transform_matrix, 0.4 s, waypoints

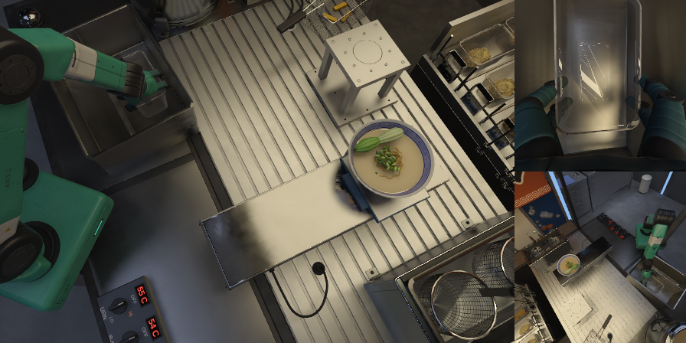R 86 510 84, -24 38 -89, 60 78 17, 96, tips 18 -54 146, 18 57 147, -18 49 145, -18 -54 146. Camera 575 75 991, -10 32 -94, 94 34 1
matrix: -0.763 0.598 -0.244 0.086 0.493 0.784 0.378 0.510 0.418 0.168 -0.893 0.084; gripper: 0.096; thumb: 0.018 -0.054 0.146; index: 0.018 0.057 0.147; middle: -0.018 0.049 0.145; ring: -0.018 -0.054 0.146

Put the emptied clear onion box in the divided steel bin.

matrix: -0.763 0.598 -0.245 0.086 0.493 0.783 0.379 0.509 0.419 0.168 -0.892 0.084; gripper: 0.106; thumb: 0.018 -0.061 0.146; index: 0.018 0.063 0.147; middle: -0.018 0.054 0.145; ring: -0.018 -0.060 0.146
